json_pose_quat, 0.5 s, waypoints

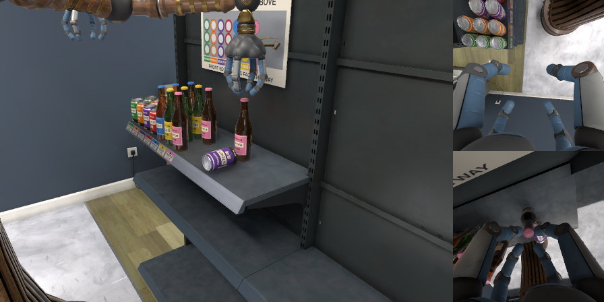R 766 -194 261, 0 0 -100, -89 -45 0, 40, tips 0 -30 179, 30 0 179, 0 30 179, -30 0 179. L 439 520 404, 0 0 -100, -63 -78 0, 107, tips 0 63 179, 63 0 179, 0 -63 179, -63 0 179. Base. Camera 62 -1096 502, 53 76 -38, 82 -57 1
{"right": {"position": [0.766, -0.194, 0.261], "rotation": [0.000, -0.851, 0.525, 0.001], "gripper": 0.040, "thumb": [0.000, -0.030, 0.179], "index": [0.030, 0.000, 0.179], "middle": [0.000, 0.030, 0.179], "ring": [-0.030, 0.000, 0.179]}, "left": {"position": [0.439, 0.520, 0.404], "rotation": [0.002, 0.943, -0.333, 0.001], "gripper": 0.107, "thumb": [0.000, 0.063, 0.179], "index": [0.063, 0.000, 0.179], "middle": [0.000, -0.063, 0.179], "ring": [-0.063, 0.000, 0.179]}, "base": [0.000, 0.000, 0.000]}

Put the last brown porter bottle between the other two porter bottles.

{"right": {"position": [0.766, -0.194, 0.222], "gripper": 0.028, "thumb": [0.000, -0.024, 0.179], "index": [0.024, 0.000, 0.179], "middle": [0.000, 0.025, 0.179], "ring": [-0.023, 0.000, 0.179]}, "left": {"thumb": [0.000, 0.064, 0.179], "index": [0.064, 0.000, 0.179], "middle": [0.000, -0.064, 0.179], "ring": [-0.064, 0.000, 0.179]}}
